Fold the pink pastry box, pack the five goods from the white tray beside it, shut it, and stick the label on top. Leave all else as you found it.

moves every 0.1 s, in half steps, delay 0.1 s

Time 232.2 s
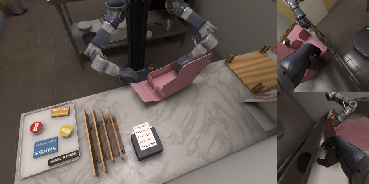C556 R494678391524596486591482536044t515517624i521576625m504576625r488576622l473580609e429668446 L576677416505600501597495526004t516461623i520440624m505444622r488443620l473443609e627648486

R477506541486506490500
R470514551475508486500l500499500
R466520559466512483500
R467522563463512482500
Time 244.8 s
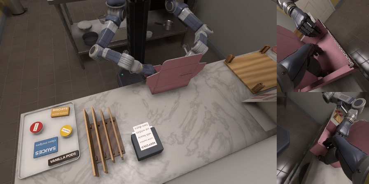C556 R520676399511599505592488537032t515531624i521578626m504577626r488574622l472567610e443660432 L563681401503599485595501530074t514498624i520409625m504409625r487408622l472407608e620650479

R494502495503500490500t500504500 Lt501499501
R495500496504500492500 Li501500500
R495500496503502493500t499504500l500498499
R498500497501502494500t499503500
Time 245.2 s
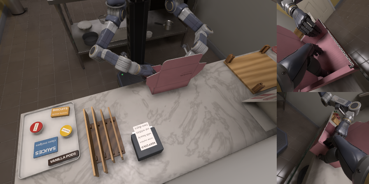C556 R520676399517598507591481537028t516535624i521578626m504577626r488574622l472569610e442662433 L562681400503599485595501530074t513499624i520410625m504409625r487408622l472407608e620650479

R498500497t500504500l500498499
R498500497502502499500t500504500l501499500
Rt501508497i500493499m500497499r500498500l501504500
Rt502519491i499487497m500493498r500497499
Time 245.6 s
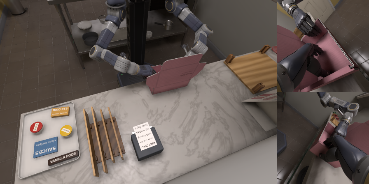C556 R519676399519598508591479536025t515537625i521577626m504577625r488574622l472569609e442663434 L562681400504599485595501530075t513499624i520410625m504409625r487408622l472407608e619650478

Rt504528485i499481495m500490497r500495499l500502500
Ri499483496m500492498
Rt503525488r500496499l500498500
Rt503524488
R506498501500500503500l500499500
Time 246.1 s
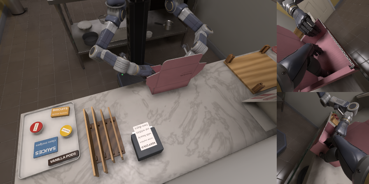C556 R519676399519598508591479536017t515542623i521573625m504573624r488572621l473571609e441663434 L562681400503599485595501530075t513499624i520410625m504409625r487408622l472407608e619650478

R508500501497500507500l500501500
R511500502496500508500
R511502502496500508500
R511502502497500507500
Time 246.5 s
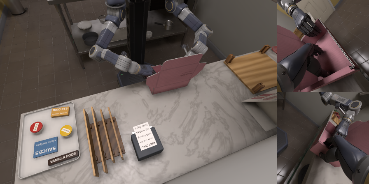C556 R519676399516599506592483536017t516540623i521572625m504572624r488571621l473571609e442662433 L562681400503599485595501530075t513499624i520410625m504409625r487408622l472407608e620650479

R511502502499500506500t502527487i500487497m500496499r500498500l500499500
R511504502498500504500
hold
R508504501
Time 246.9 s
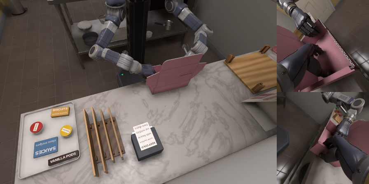C556 R520676399512599504592488536017t515539623i521571625m504571624r488570621l473571609e442660432 L562681400503599485595501530075t513500624i520410625m504409625r487408622l472407608e620650479

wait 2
R507504500502500496500
R504502499503500493500
R504502499504500492500
R504502499504500492500
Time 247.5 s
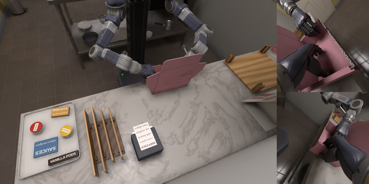C556 R520676399514599505592485536017t515540623i521571625m504571624r488570621l473571609e442661433 L562681400503599485595501530075t513500624i520410625m504409625r487408622l472407608e620650479

R504500499504500492500
R504500499503500490500
R504500499503500490500
R504498499503500490500
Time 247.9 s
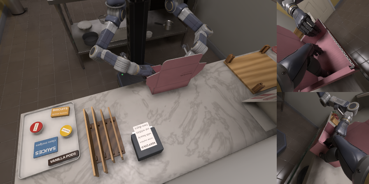C556 R519676399520598508591479535017t515540623i521572625m504571624r488570621l473571609e442663434 L562681400503599485595501530075t513499624i520410625m504409625r487408622l472407608e620650479

R504498499504500492500
R504498499503500493500t501526487r500496499l499501500
hold
hold
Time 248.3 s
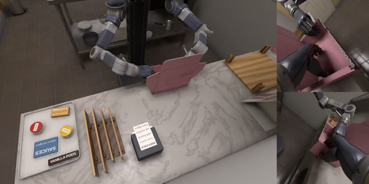C556 R519676399525596510590473535016t515541623i521572625m504572624r488571621l473571609e442665435 L562681400503599485595501530075t513499624i520410625m504409625r487408622l472407608e620650479

hold
R503496500
R502494499
R498494497
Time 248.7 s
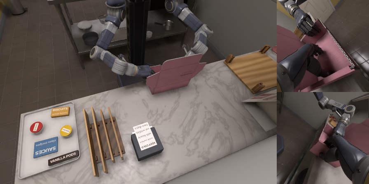C556 R519676399525596510590473535016t515541623i521572625m504572624r487570621l472572609e442665436 L562681400503599485595501530075t513499624i520410625m504409625r487408622l472407608e620650479

R495492496
R495492496i500485496m500494498l500498500
R493490497
R490490497
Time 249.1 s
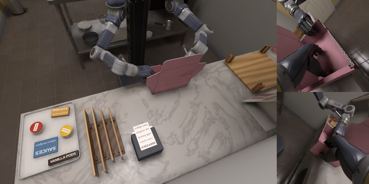C556 R519676398525596510590473535016t515542623i521572625m504572625r487571621l472571609e442665435 L562681400504599486595501530074t514499624i520409625m504409625r487408622l472407608e620650478

R490488497e490490497
hold
Rt502522489i499483496m501493498r501494498
hold
